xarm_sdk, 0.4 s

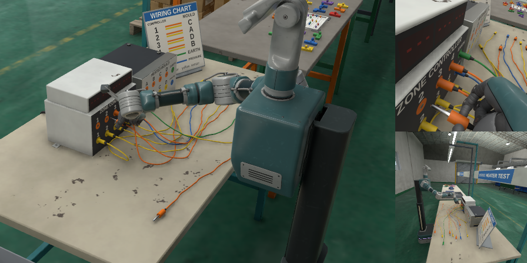R 653 -255 954, 42 -1 -91, 4 -100 3, 3, tips 20 34 106, 19 59 109, 7 45 63, -10 43 56, -22 41 51. Base. Camera -223 1110 1948, 33 -78 -53, -90 -43 7
arm.set_servo_cartesian([652.9, -254.7, 953.8, 178.1, -24.9, 3.3])
arm.set_gripper_position(30)
arm.move_thumb(20.2, 33.6, 105.6)
arm.move_index(18.6, 59.0, 109.0)
arm.move_middle(6.6, 45.1, 62.6)
arm.move_ring(-10.2, 43.0, 55.6)
arm.move_little(-21.8, 41.4, 50.8)
base.move(0.0, 0.0, 0.0)

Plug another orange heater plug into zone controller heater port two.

arm.set_servo_cartesian([664.3, -252.7, 950.3, 178.3, -24.6, 7.6])
arm.set_gripper_position(0)
arm.move_thumb(19.2, 38.6, 103.6)
arm.move_index(19.8, 51.6, 105.4)
arm.move_middle(6.6, 45.1, 62.5)
arm.move_ring(-10.6, 42.7, 55.6)
arm.move_little(-21.1, 40.6, 51.8)
base.move(-0.1, 0.0, 0.0)
